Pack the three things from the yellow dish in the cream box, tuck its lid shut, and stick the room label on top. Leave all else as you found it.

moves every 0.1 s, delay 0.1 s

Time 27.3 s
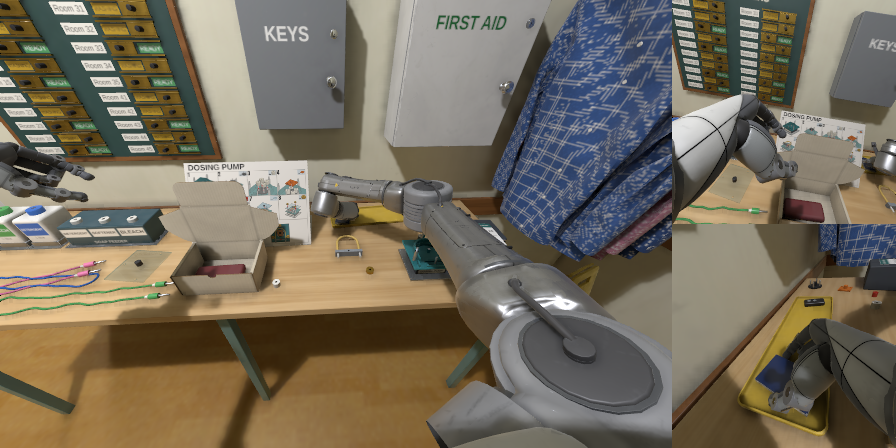C537 R506634447484575564598503520041t512510634i516587636m507547580r489544571e552567358 L382546340557567548547522414026t514479634i516419635m507453580r489457571e353569224 E472537

R502498499t501520498i502482497m500500496r500500497
R502495499t501521498r500500497
R501489499t501522497i501481496m500500497r500500497
R500481499t501521497m500500497r500500497
R500471499t501521498i501480497m500500497r500500497
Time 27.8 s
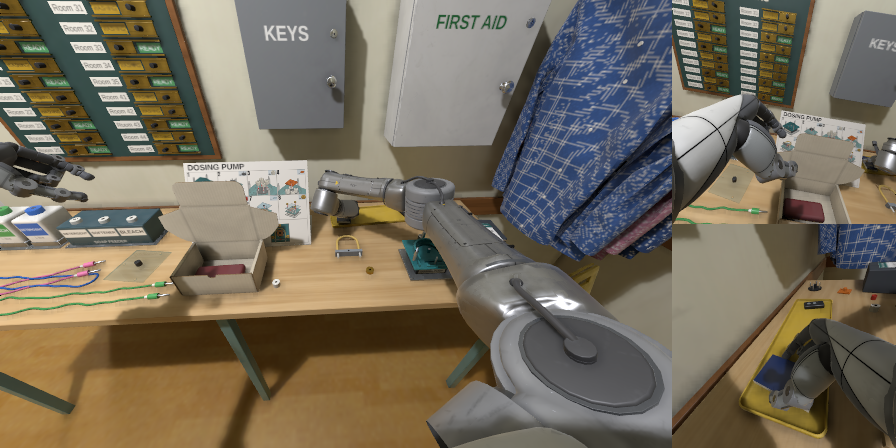C537 R506631447485576564598503520036t513513634i517584635m507547575r489544567e552566358 L382546340557567548547522414026t514479634i516419635m507453580r489457571e353569224 E472537

R501465499t501521498m500500497r500501497
R501476499t501521497m500500497r500501497
Rt500520497m500500497r500501497
Rt500520497m500500497
Rt500520497m500501497r500501498
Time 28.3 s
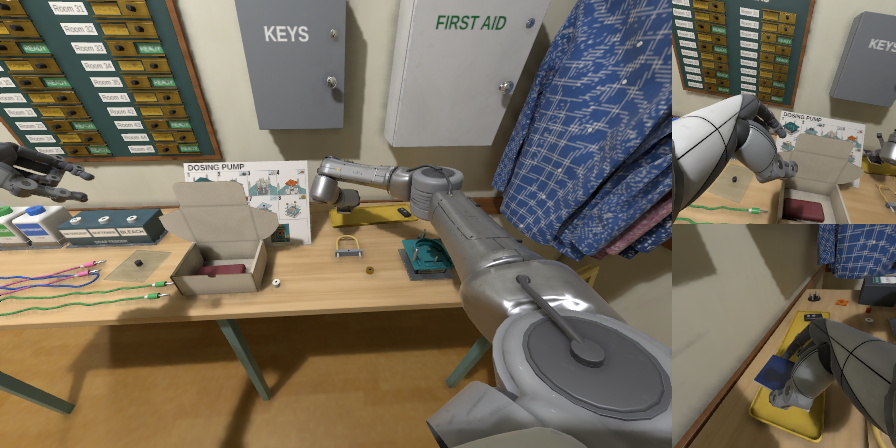C537 R506620447485576564598502520036t513514634i516585635m507548570r489545562e554559359 L382546340557567548547522414026t514479634i516419635m507453580r489457571e353569224 E472537

R501495499t500520497
R501476498t500520497r500502499
R500455496t500520497
R498448490501495501500t500520497
R495449484503489501500t500520497
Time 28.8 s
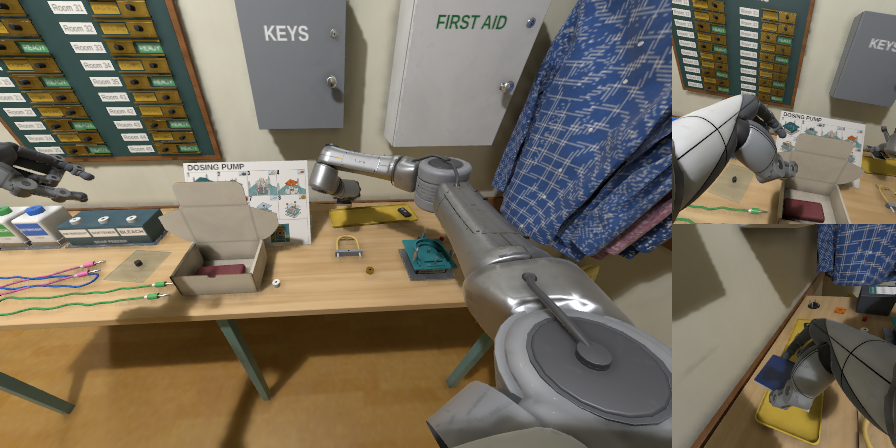C537 R506608446484575564598503521037t513514634i516585635m507548568r489547560e556554359 L382546340557567548547522414026t514479634i516419635m507453580r489457571e353569223 E472537

R494452479504485501500t500520497
R492454475504483501500t500520497
R491457473504482501500t500520497 L501499499
R491459472504482501500t499520497
R489464470504481501500t499520497
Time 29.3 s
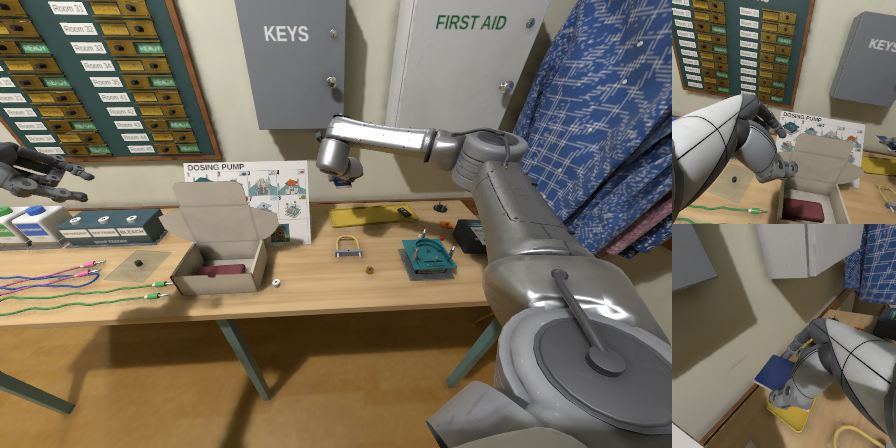C537 R501582433464570562587501549037t513514634i516585635m507548568r489547560e573540355 L382546340557567548547522414026t514479634i516419635m507453580r489457571e353569224 E472537

R488470468504481501500t499520497
R488478466503482502500t499520497
R487485465501482503500t499520497
R486491463500481503500t499520497
R485496461500481502500t499520497
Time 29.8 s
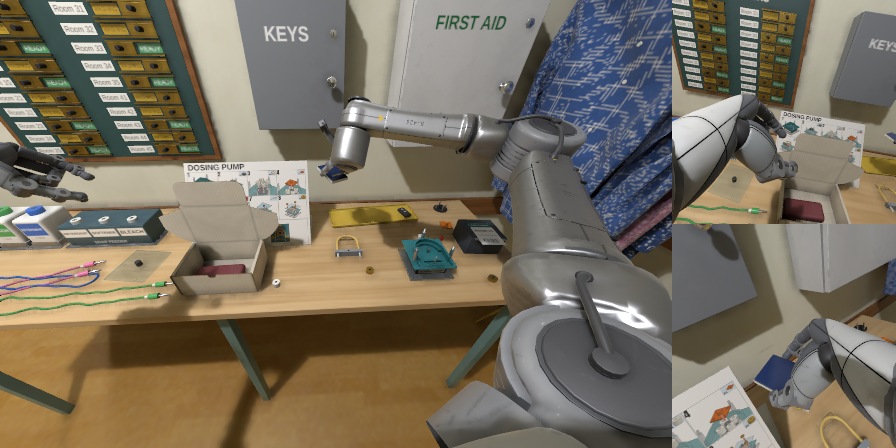C537 R494570415443565550566500575037t513514634i516585635m507548568r489547560e588533349 L382546340557567548547522414026t514479634i516419635m507453580r489457571e353569224 E472537

R484499460501481502500t499520497i503479496
R483500459501481503500t499520497
R483501458500481503500t498520497
R483501458500481503500t498520497
R482502459501480502500t499520497
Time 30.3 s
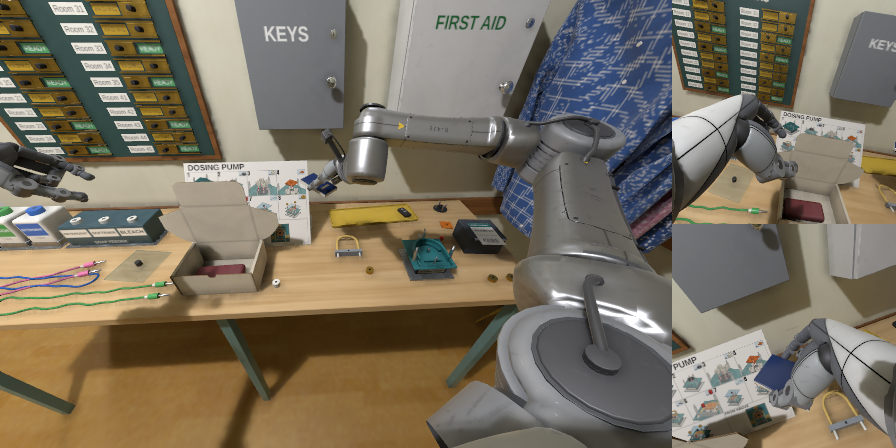C537 R484569392427562528536501593037t513514634i518584635m507548568r489547560e597532344 L382546340557567548547522414026t514479634i516419635m507453580r489457571e353569224 E472537

R481503461501480502500t499520497
R480504465500481503500t499521497
R477506468500481503500t499521497
R472510472500483502500t499521497
R468513476501485501500t499521497e480509514
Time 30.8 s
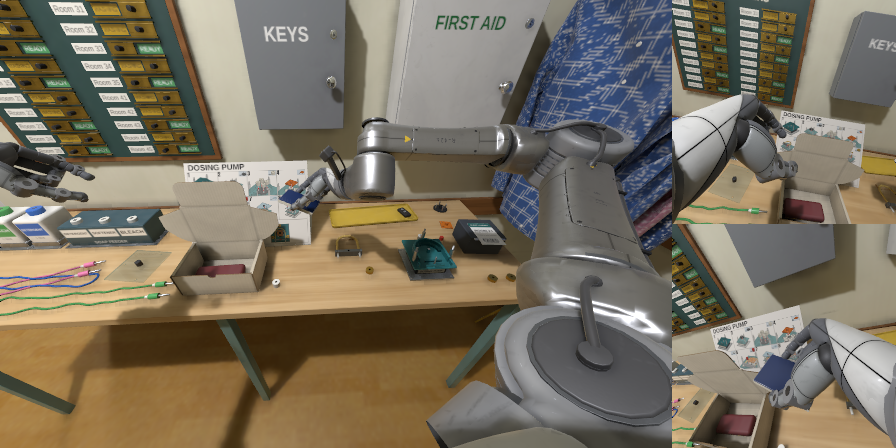C537 R473572372419559502502500600037t513514634i518584635m507548568r489547560e599533343 L382546340557567548547522414026t514479634i516419635m507453580r489457571e353569224 E472537

R461517480501489499500t499521497
R456520484500494496500t499521497
R454523491500496496500t499521497
R454525497501497496500t499521497
R455525500501497496500t499521497
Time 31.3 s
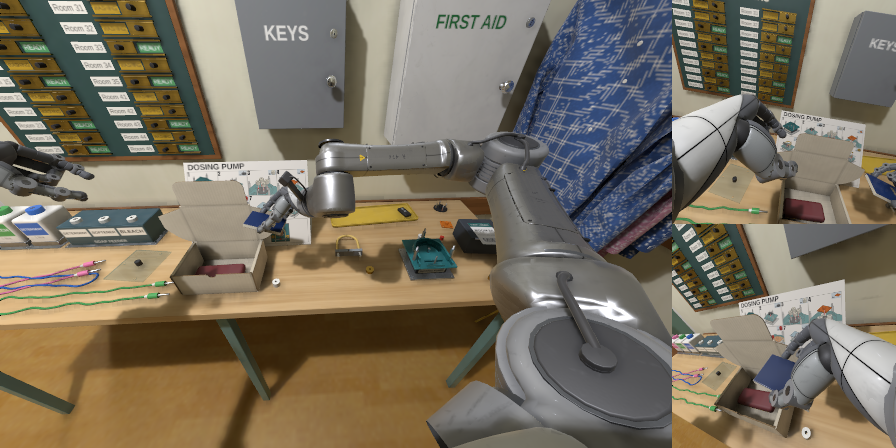C537 R450583364423563490487500599037t513514634i518584635m507548568r489547560e581540353 L382546340557567548547522414026t514479634i516419635m507453580r489457571e353569224 E472537

R454525501501497496500t499521497
R454526501501497496500t500521497
R455525501501497497500t500521497i501480497e450513507
R455525501501498497500t500521497e450512504
R456526502501498496500t500521497e450517500
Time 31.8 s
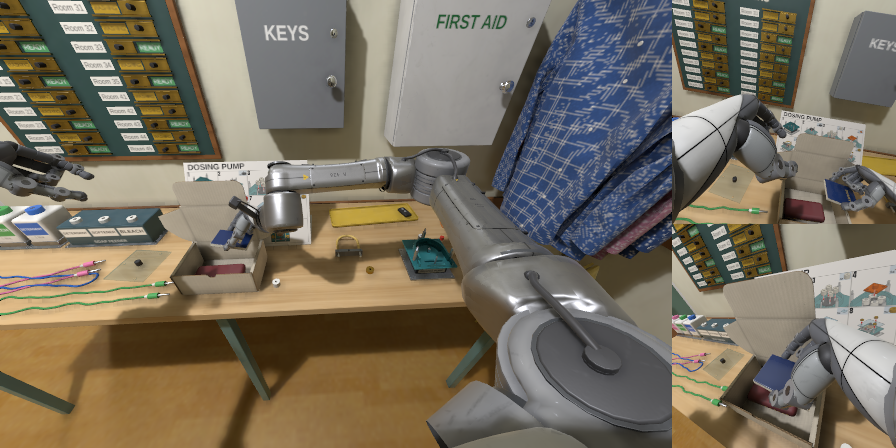C537 R425597364428568486480500598037t513514634i518585636m507548568r489547560e554550359 L382546340557567548547522414026t514479634i516419635m507453580r489457571e353569224 E472537

R459529502500498496500t499520497i501480496e455518498
R465533501500499496500t499520497e457519495
R477538501500501496500t499520497e465520494
R488539501499502496500t499521497e475520494
R496534500499502497500t499521497
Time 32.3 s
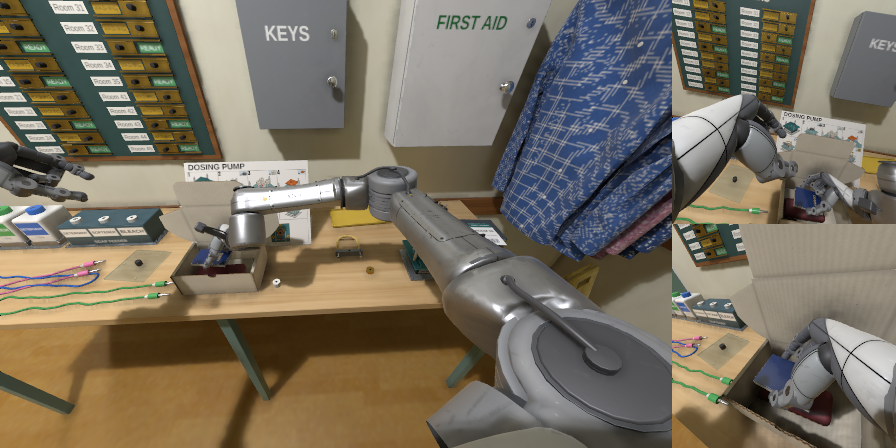C537 R407616364435574484478502598037t512513634i517584635m507548568r489547560e531558358 L382546340557567548547522414026t514479634i516419635m507453580r489457571e353569224 E472537

R500526500t499521497
R502514500t499521497
R502504500t499521497
Rt499521497
R501499499t499521497
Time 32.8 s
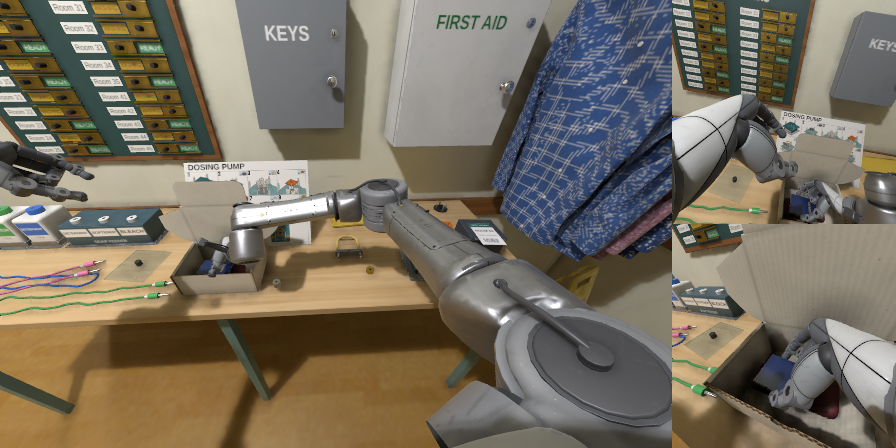C537 R406626364436575485480503598037t513514634i517584635m507548568r489547560e527565356 L382546340557567548547522414026t514479634i516419635m507453580r489457571e353569224 E472537

Rt500516498i501485498
R500500499t500505500i500495500
R499501499t500499500i500501500
R501500500
R503497500
R504487500t500499500i500501500
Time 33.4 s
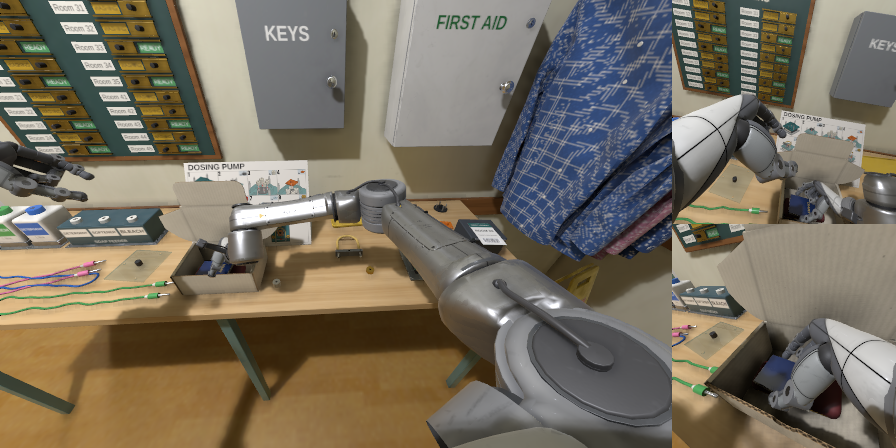C537 R405627364436575485480503598040t512512634i517586636m507548568r489547560e526566356 L382546340557567548547522414026t514479634i516419635m507453580r489457571e353569224 E472537

R504473499501500501500t499497500i500503500
R508460499501498503500t499494500i500508500m500499504r500498503
R515453499501497505500m500499506r500497507
R528456499501499506500t500498500m500500506r500497507
R539463499500502505500i499502500m500500507r500499506
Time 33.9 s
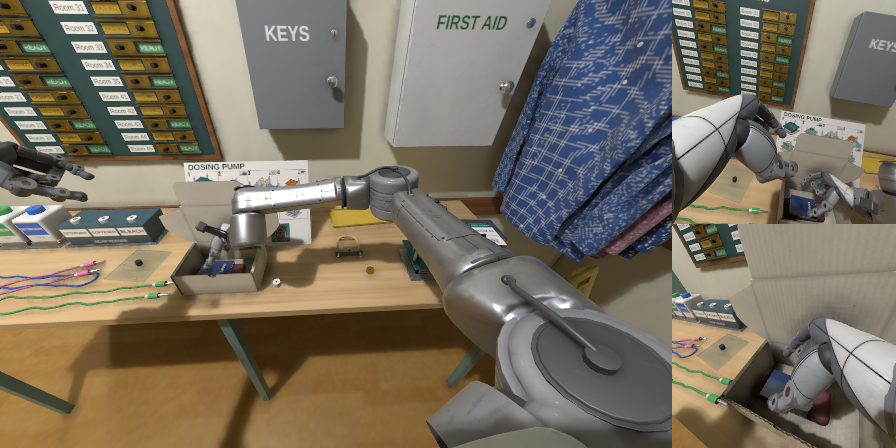C537 R409611364433573484478501598047t511507634i517593636m507547571r489545564e533557358 L382546340557567548547522414026t514479634i516419635m507453580r489457571e353569224 E472537

R546469498499503504500m500500506r500500504
R548472497499503504500m500499505r500500503
R548473497499503504500
R548473498499503504500m500500501
R548473498499503504500
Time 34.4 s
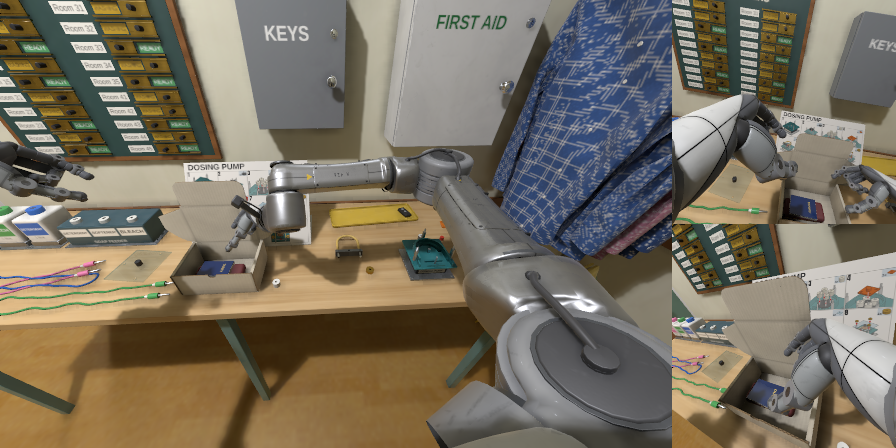C537 R432593364427567488483499599048t511507634i516595636m507547580r489544571e558549359 L382546340557567548547522414026t514479634i516419635m507453580r489457571e353569224 E472537

R549473498499503504500e549479486
R549475498499502504500
R549476500499503504500
R551480505499503504500
R552485509499504504500
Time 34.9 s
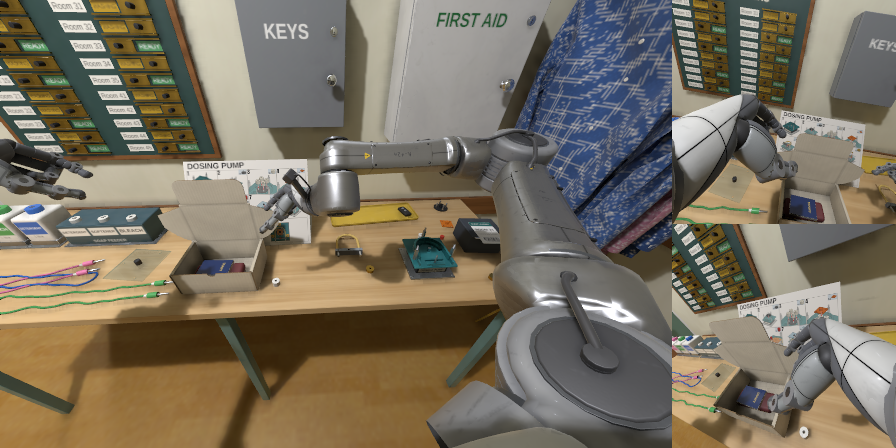C537 R457578364421561492489499599048t511507634i516595636m507547580r489544571e586538351 L382545340557567548547522414026t514479634i516419635m507453580r489457571e353568224 E472537

R551491514499508501500
R549497519498513498500e531486476
R546504523498515497500e524488480
R544509527498516497500
R542512529498515497500
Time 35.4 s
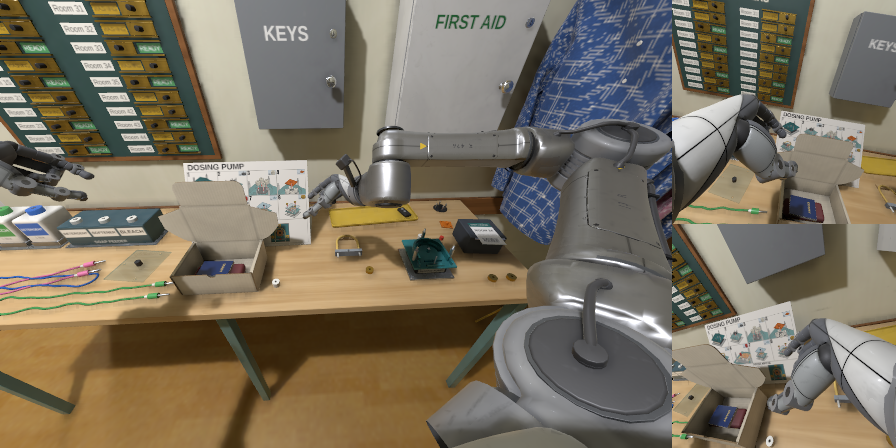C537 R484576374420560505508502600048t511507634i516595636m507547580r489544571e607532337 L382546340557567548547522414026t514479634i516419635m507453580r489457571e353569224 E472537

R540514530498515497500
R539515530498515497500
R539515530498515496500
R539514530498515496500
R539514530498515497500
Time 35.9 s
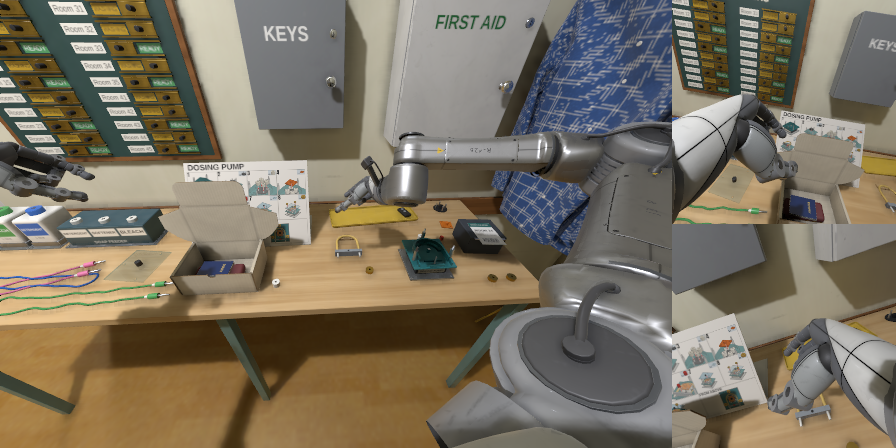C537 R506584392428565524535504594048t511507634i516595636m507547580r489544571e614531330 L382546340557567548547522414026t514479634i516419635m507453580r489457571e353569224 E472537

R539515531499515497500
R539515530499515496500
R538514530498515496500e496503505
R538514530498515497500e495503506
R538514530499515497500
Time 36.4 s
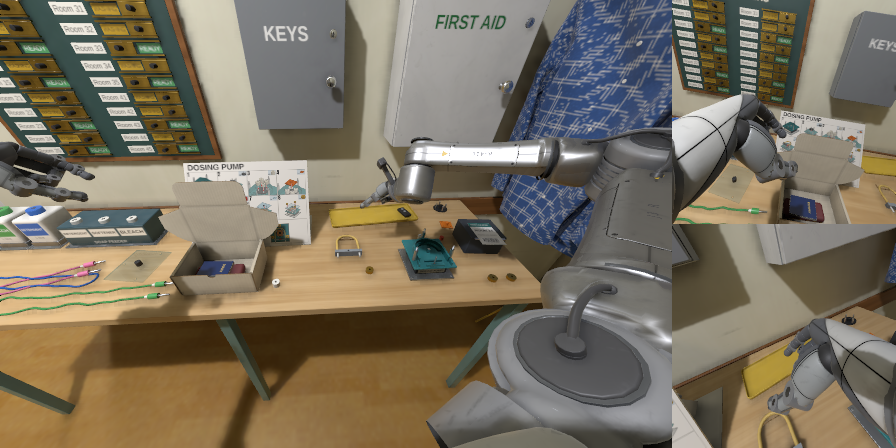C537 R528593410441570540560505580048t511507634i516595636m507547580r489544571e615533329 L382546340557567548547522414026t514479634i516419635m507453580r489457571e352569224 E472537

R538514530499515496500
R538514530499515497500
R538514531498515497500
R538514531498515497500
R538515531499515496500
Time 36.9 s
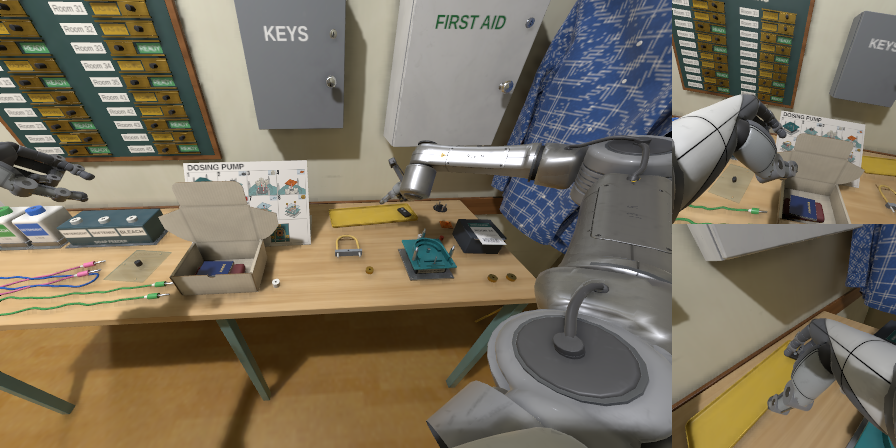C537 R549601429457574551579504561048t511507634i516595636m507547580r489544571e613537333 L382546340557567548547522414026t514479634i516419635m507453580r489457571e352569224 E472537

R537517530499515496500
R535520529498514497500
R531526526496510498500
R525529521495506499500
R515520512497503500500
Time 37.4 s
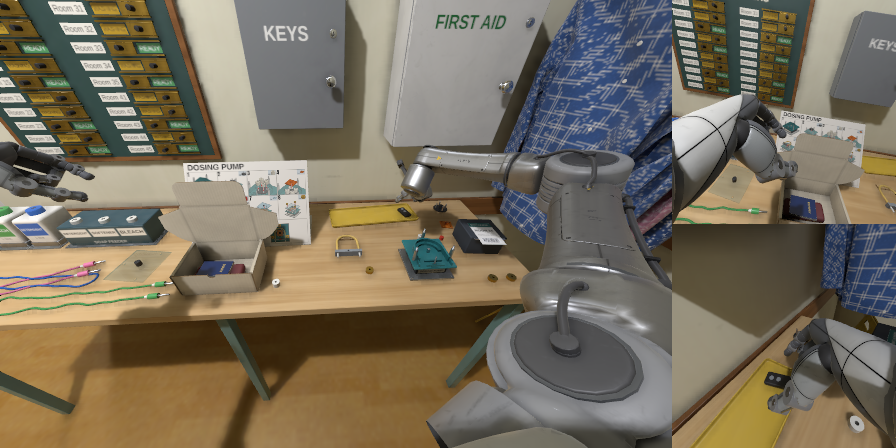C537 R570613446475579556592502539048t511507634i516595636m507547580r489544571e606545340 L382546340557567548547522414026t514479634i516419635m507453580r489457571e352569224 E472537

R505507504
R500500500
hold
hold
hold
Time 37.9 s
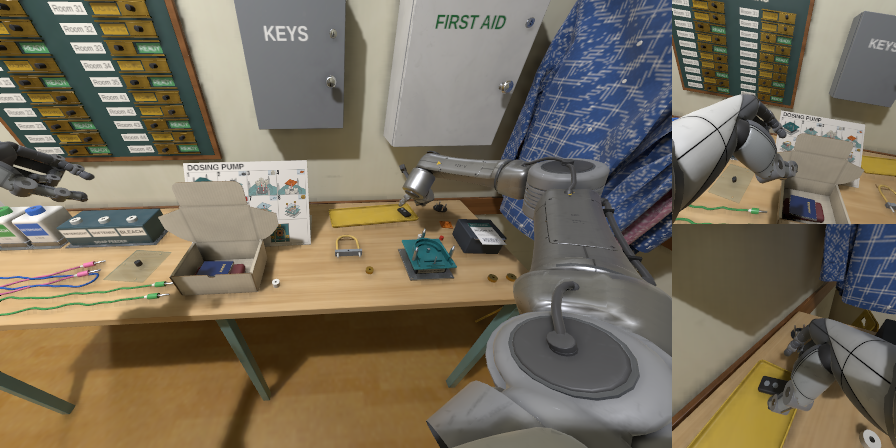C537 R574619449476581554593503537048t511507634i516595636m507547580r489544571e603548342 L382546340557567548547522414026t514479634i516419635m507453580r489457571e352569224 E472537

hold
hold
hold
R499498498
hold
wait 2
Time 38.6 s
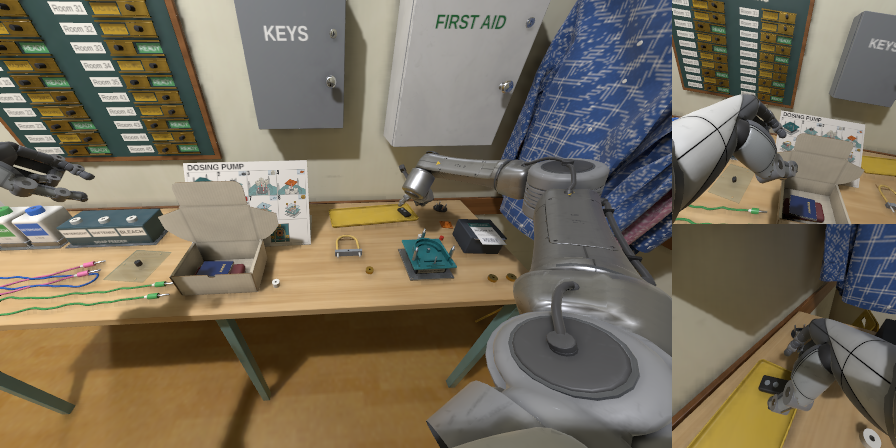C537 R573619449476581554593503537048t511507634i516595636m507547580r489544571e603548342 L382546340557567548547522414026t514479634i516419635m507453580r489457571e352569224 E472537

R498517504500501500500t500502500i500498500e487509510
R496534509t501506500i500494500
R495535508t501509500i500491500
R498526503t501505500i500495500
R500513500t500505500i501495500m500500499
